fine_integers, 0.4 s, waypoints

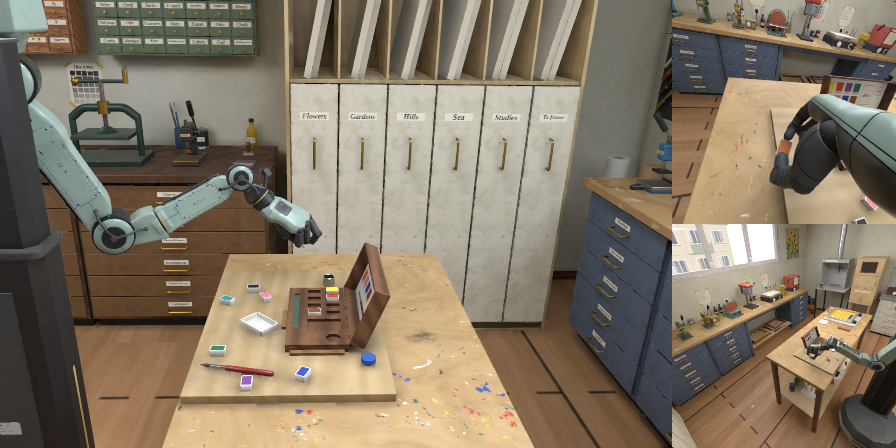R 282 -625 105, 35 -19 -92, -47 -89 0, 14, tips 22 33 129, 23 78 131, 8 54 76, -13 52 67. Base. Camera -1185 -665 713, 94 -4 -35, -3 -100 1
28164,-62464,10481,28962,-7142,6009,1427,2222,3276,12904,2330,7813,13085,811,5414,7572,-1349,5202,6703,0,0,0

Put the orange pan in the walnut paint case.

28270,-62530,10570,28965,-7009,6140,0,2194,3670,12694,2426,7187,12845,813,5334,7618,-1346,5207,6694,0,1,0
